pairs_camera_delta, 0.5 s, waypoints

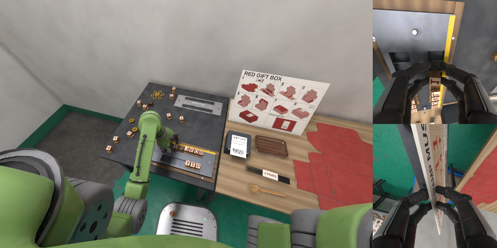R 657 417 222, 34 65 67, 0 -72 70, 0, tips 18 -7 146, 18 7 146, -18 7 146, -18 -6 146. L -73 114 739, 25 47 85, 26 -87 41, 16, tips 19 16 147, 18 -16 146, -18 -17 147, -18 18 147. Base. Head 8 55. Camera 1540, 0 -57 -82

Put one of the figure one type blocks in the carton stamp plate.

R: position x=+0 y=-1 z=-1 rotation rx=-0.3 ry=+0.1 rz=+0.0 grip=+1 thumb thumb_x=+0 thumb_y=+25 thumb_z=-15 index index_x=-1 index_y=-36 index_z=-24 middle middle_x=-1 middle_y=-35 middle_z=-22 ring ring_x=-1 ring_y=+37 ring_z=-28 | L: position x=+8 y=-1 z=+6 rotation rx=-5.6 ry=-12.3 rz=+8.6 grip=+1 thumb thumb_x=+0 thumb_y=+0 thumb_z=+0 index index_x=+0 index_y=+1 index_z=+0 middle middle_x=+0 middle_y=+13 middle_z=-5 ring ring_x=+0 ring_y=-16 ring_z=-6 | base forward=+0 left=+0 turn_left=+0.0
